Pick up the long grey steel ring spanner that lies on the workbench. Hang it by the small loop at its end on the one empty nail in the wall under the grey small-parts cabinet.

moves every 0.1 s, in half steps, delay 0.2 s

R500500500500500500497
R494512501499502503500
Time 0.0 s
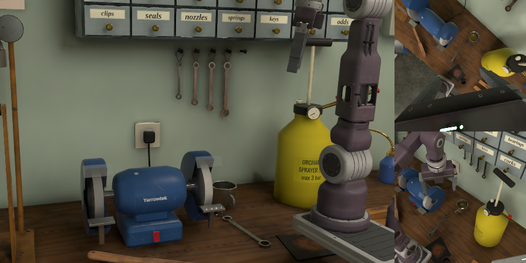C513 R564529545486599504527500596110e586489487

R484532499499504507491
R475558499498506510500
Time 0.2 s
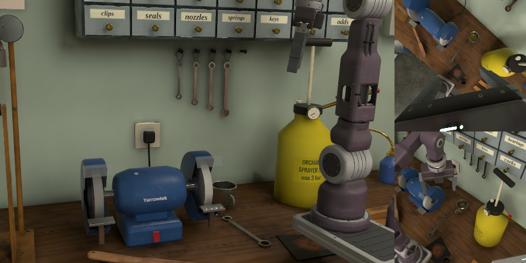C513 R564530545486599504528500596107e586489487

R466576499500508513492
R460590500499510516500
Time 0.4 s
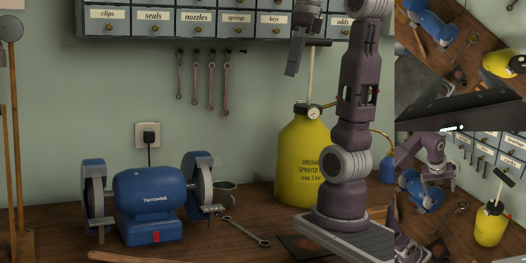C513 R561535545483598503529502596101e587489486

R455602500500512518493
R454608501499514516500
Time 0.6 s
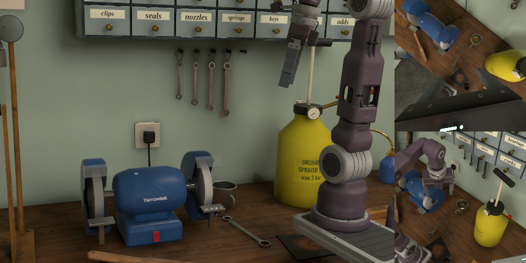C513 R558544545478597503532504595093e588489483

R454614501499516516492
R454614503498518514500
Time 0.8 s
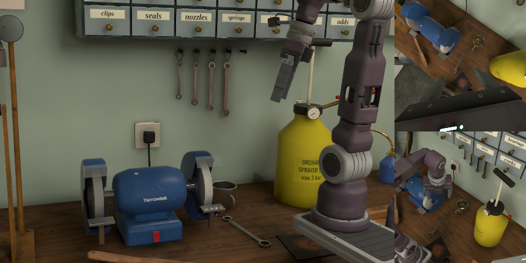C513 R553554545473596504536506593086e588489483

R457614504499520512491
R460614505498522510500
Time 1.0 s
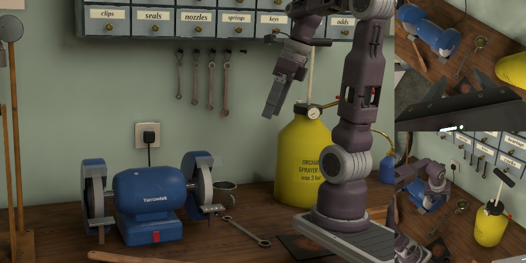C513 R549565545469595505541509591078e587489484

R461614507500522509491
R463616508499524507500
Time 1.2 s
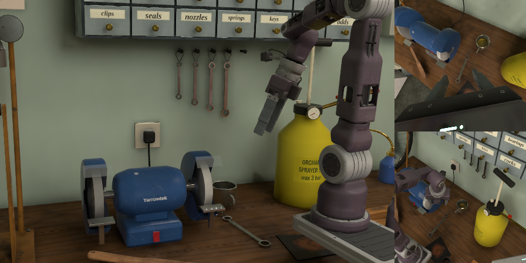C513 R545576546466594506547511588069e585489488

R466616508500526504492
R469618509501528502500
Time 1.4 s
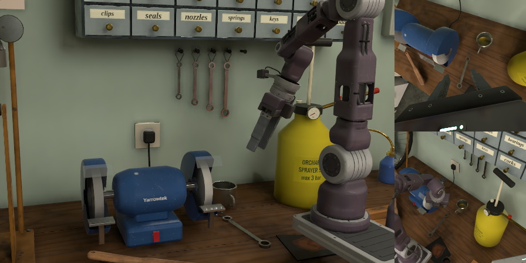C513 R541587546464593509553513584060e581489493

R471618510504530498500
R476616510504534495500
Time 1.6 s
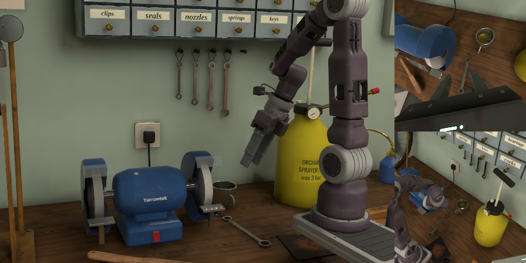C513 R538599547464593512560513579052e576490502

R483612511504538491500
R491602509505538488500
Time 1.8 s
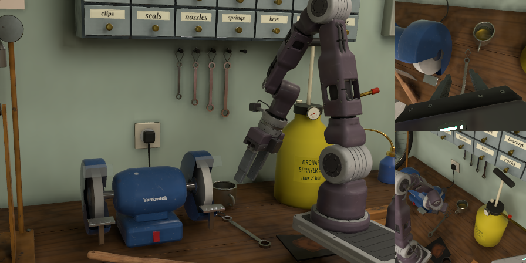C513 R535610548467593516568512572052e569493512

R494588505506534486497
R497576504505528488497
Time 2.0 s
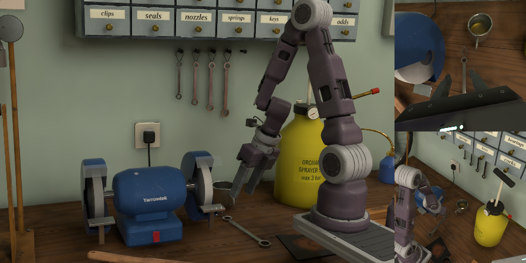C513 R534620549473594522577508563052e563498523

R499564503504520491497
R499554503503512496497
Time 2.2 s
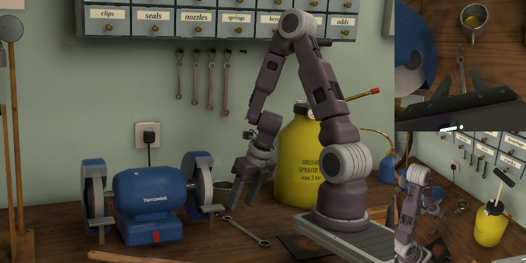C513 R534628549480594526584503555052e558504531

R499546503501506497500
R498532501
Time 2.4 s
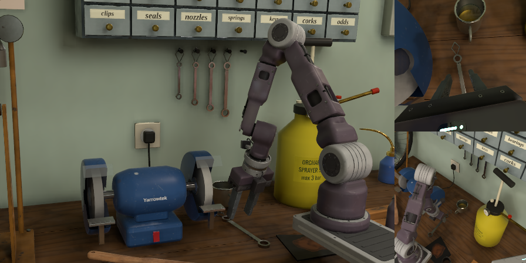C513 R534633550483594528586501551049e554510537

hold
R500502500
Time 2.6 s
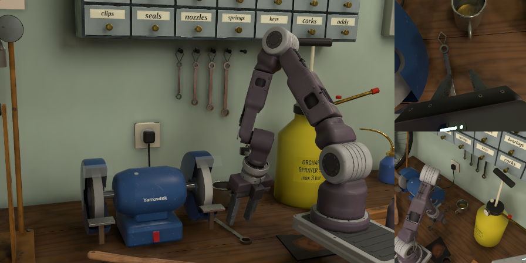C513 R534637550484595528587500550049e553514541

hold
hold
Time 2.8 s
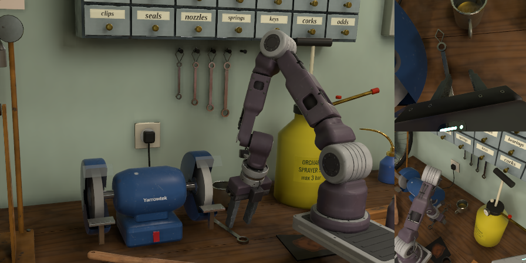C513 R534637550484595528587500550049e553515542

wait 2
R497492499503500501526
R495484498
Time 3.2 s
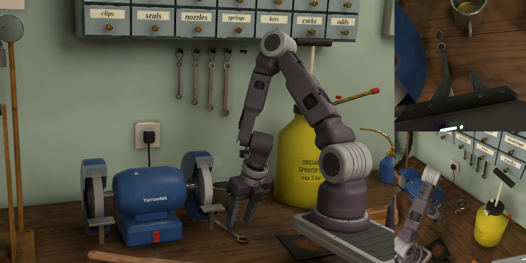C513 R534637550483595528587500550049e553514542

R491480496503500501500
R486484494503500501500
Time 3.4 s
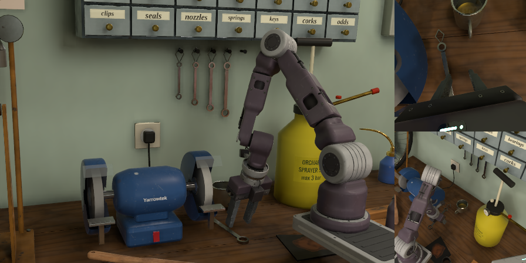C513 R533636550483594529587500550049e553513540

R482492491504500503500
R481498494504500503500
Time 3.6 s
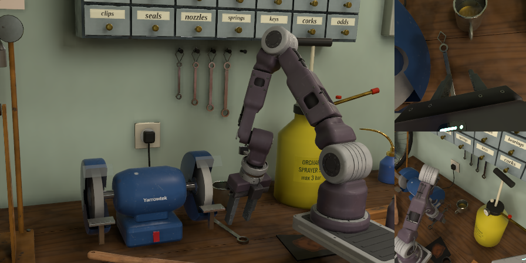C513 R532634549483594530587500550068e552512538

R486506494
R489514497
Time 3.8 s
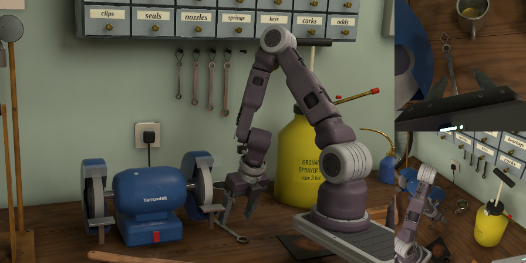C513 R531634548482593531587500550075e551512538

R495520498
R497522499
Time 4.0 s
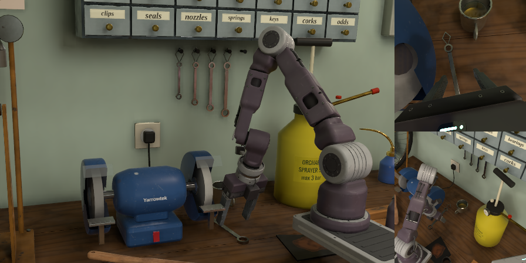C513 R529635548482593531587500550075e550513538

R500518500501500502500
R500514500
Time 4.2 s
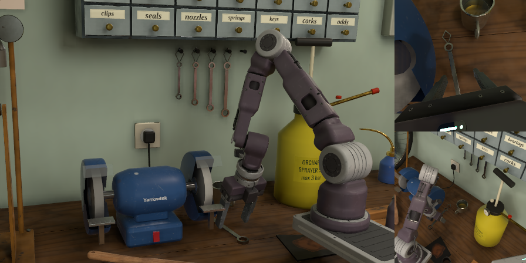C513 R529637548482593531587500550075e549516541

R500508500
R500504500
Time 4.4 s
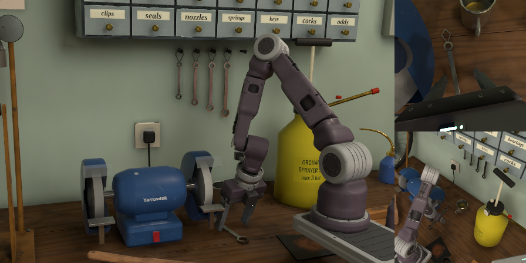C513 R529639548481593532587501550075e548518542

hold
R500500500500500500460
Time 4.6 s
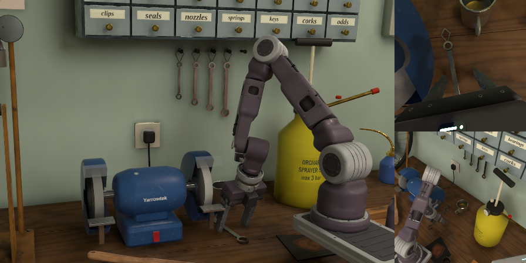C513 R529639548481593532587501550075e548518543

R500500500500500500460
R500500500500500500460
hold
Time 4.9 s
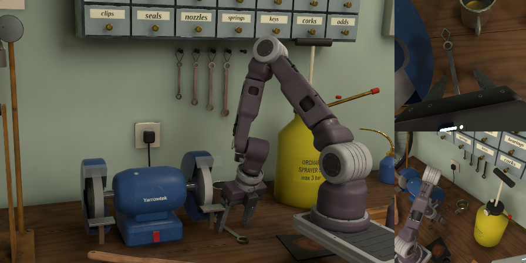C513 R529639548481593532587501550075e548518543

R500500500500500500460
R500500500500500500460
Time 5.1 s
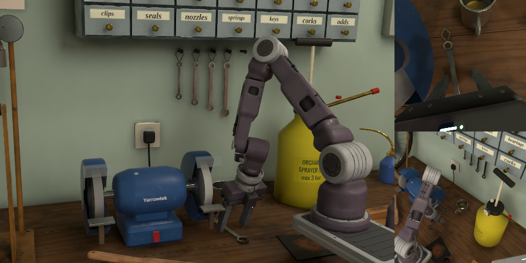C513 R529639548481593532587501550043e548518543

R500500500500500500465
hold
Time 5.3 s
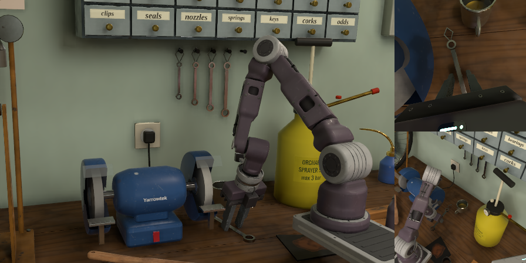C513 R529639548481593532587500550035e548518543

hold
hold
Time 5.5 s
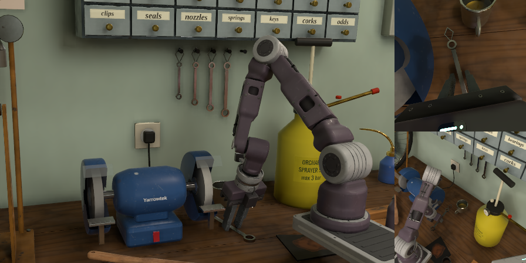C513 R529639548481593532587500550028e548518543

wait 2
R500486513503496501500
R501470529505490502500
R500454547511484503500
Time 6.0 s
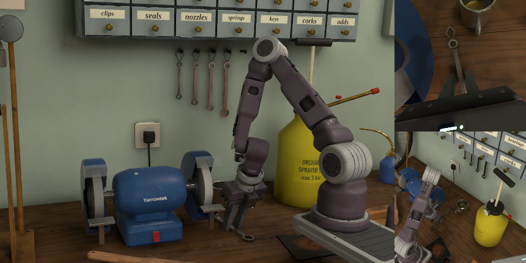C513 R529639548481593532587500550028e549518543

R495446556516480505500
R488438565524478508500
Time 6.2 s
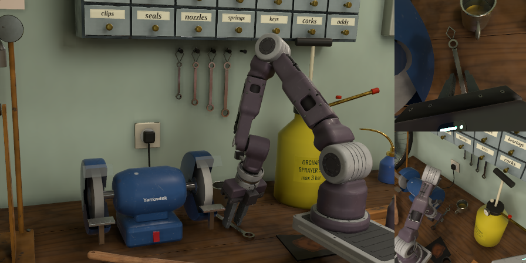C513 R529636551479592533584500554028e553514540

R482430570530478510500
R477420573534484514500
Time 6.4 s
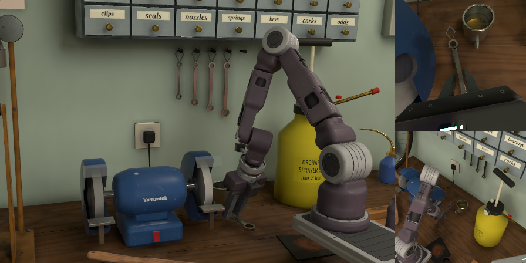C513 R529631557475590536580499559028e557510538

R474414572537492515500
R473410566537502515500
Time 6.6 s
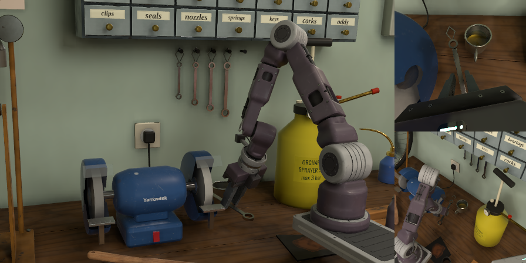C513 R527624564469585543576495565028e561506536

R475408560537508515500
R479406551537514515500
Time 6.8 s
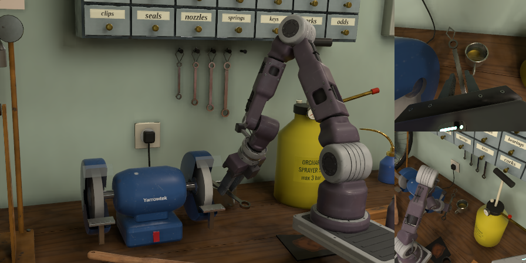C513 R524616570464578552575491566028e563503533

R485404546536518513500
R493406539536520513500
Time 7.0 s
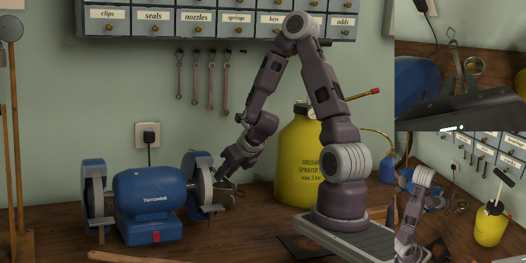C513 R522607576462569562578487562028e564501529

R501404538536520513500
R508400534536518513500
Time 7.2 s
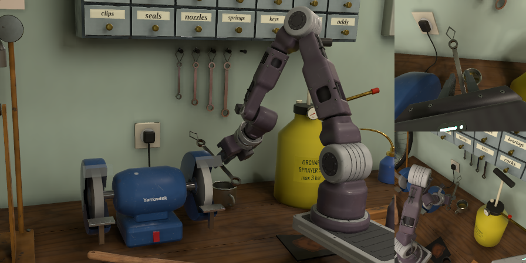C513 R520598580464560571582484555028e564499525

R515398533534518514500
R524396530534518514500
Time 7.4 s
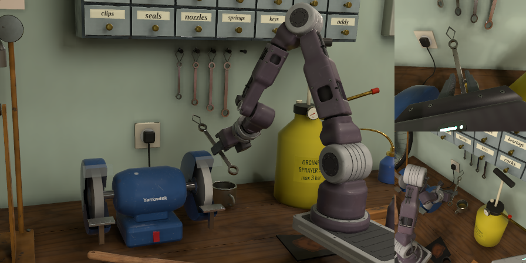C513 R521588583466549580586482547028e564498521

R530396527534516514500
R532402524532514515500
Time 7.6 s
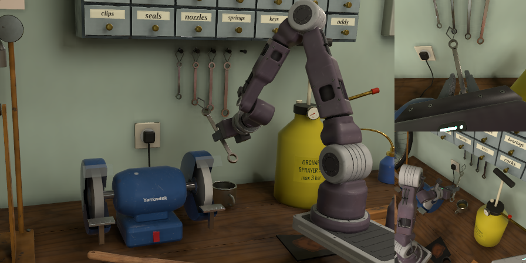C513 R522579587469539587590481540028e565496518

R533414521527510513500
R531430518522508511500
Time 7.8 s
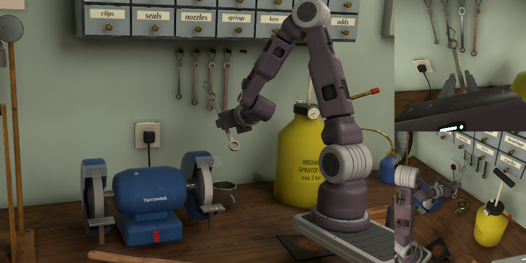C513 R525569589472528592592481534028e567494515

R525446514517506507500
R514470509512504505500
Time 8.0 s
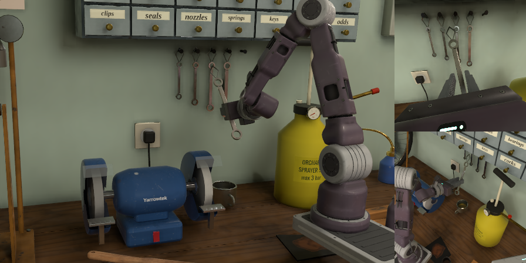C513 R528560591474518595594483529028e569493512

R505488502
hold
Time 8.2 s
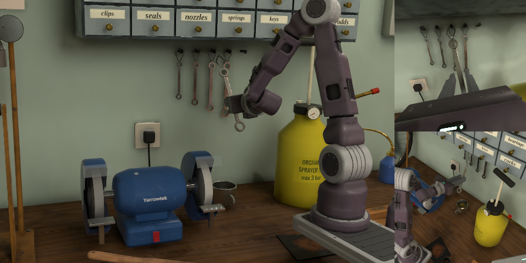C513 R530556592475513596595484527028e570493511

hold
hold
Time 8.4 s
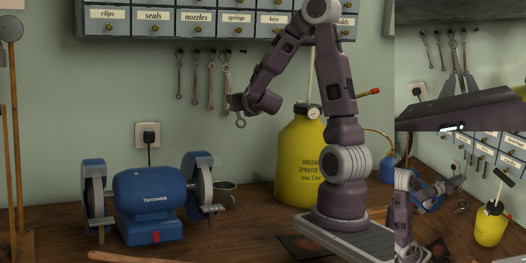C513 R531555593476512596595484526028e570493511

R506500515504500503500
R514500531510502506500
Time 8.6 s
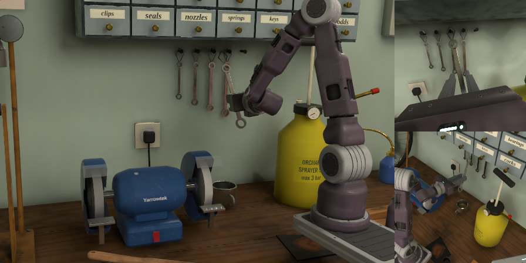C513 R531555592476512596595484526028e570493511

R527502553517504511500
R536502567523504518500
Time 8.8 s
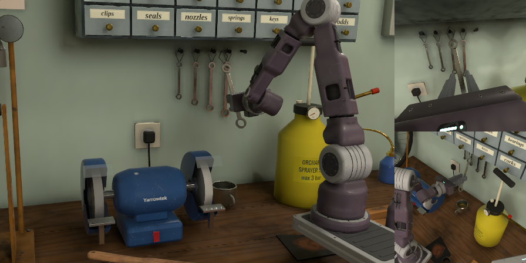C513 R532555595476509597596485525028e569494514

R544502581527504522500
R545504587530506523500
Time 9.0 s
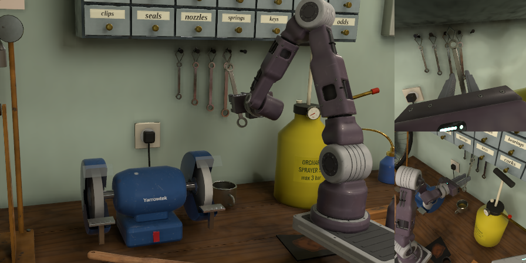C513 R535556601477501597597489523028e567497523

R541504585526506520500
R535504577523506518500
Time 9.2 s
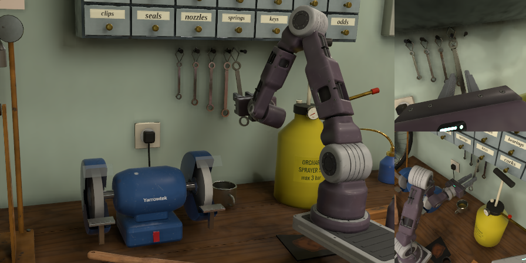C513 R539556610478490597598495521028e567503533

R521500559514504511500
R510500542508502507500e515526533
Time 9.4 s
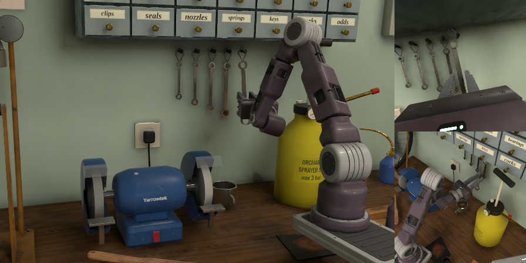C513 R542556617481481596598499519028e567509542

R502498521504502503500e515512517
Re509504509
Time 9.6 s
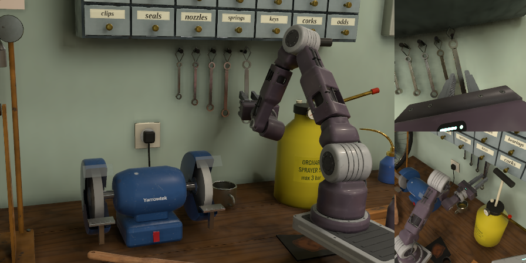C513 R544556622482478596598501518028e568512545

hold
R500500500
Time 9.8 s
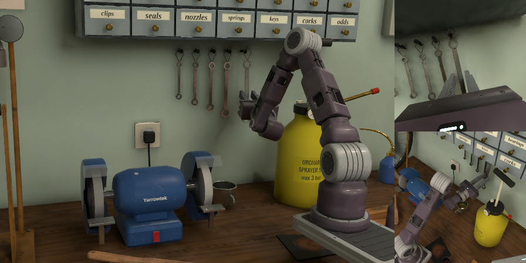C513 R544556623483477596598502518028e569513546

hold
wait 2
R496498509502498499500
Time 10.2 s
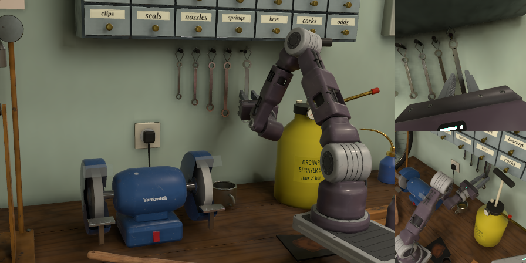C513 R544556623483477596598502518028e569513547

R493496517
R492498524504498500500
R494498523505498502500
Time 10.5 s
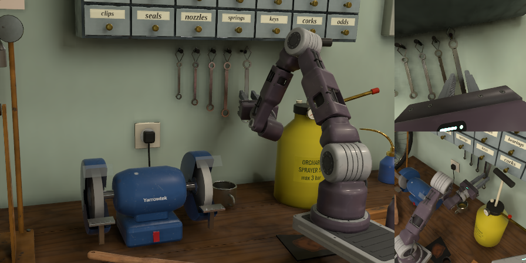C513 R543556624482477596598501518028e569513547

R494502523505496502500
R494500523505496502500e510518520
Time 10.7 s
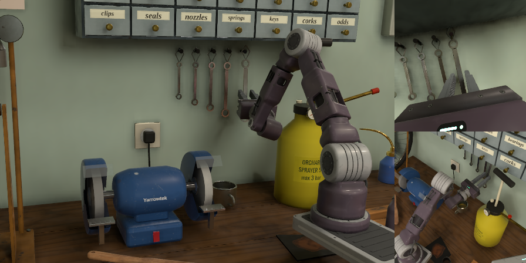C513 R542556626482475595598501519028e569515548

R493504522507496501500e514522522
R494506519e515524524
